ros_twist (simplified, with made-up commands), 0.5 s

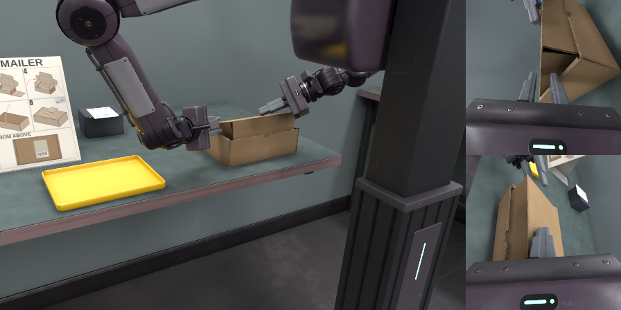R 399 -22 139, 42 78 -45, 71 3 71, 0. L 410 126 111, 48 -86 -16, -29 2 -96, 22. Base. Camera -514 631 447, 79 -48 -37, -50 -86 4

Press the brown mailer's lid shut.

right_twist: {linear: {x: -0.010, y: 0.002, z: -0.050}, angular: {x: 0.00, y: 0.00, z: 0.00}}
right_gripper: {position: 0.000}
left_twist: {linear: {x: 0.047, y: 0.141, z: 0.039}, angular: {x: 0.08, y: 0.01, z: 0.31}}
left_gripper: {position: 0.022}
cmd_vel: {linear: {x: 0.000, y: 0.000}, angular: {z: 0.000}}
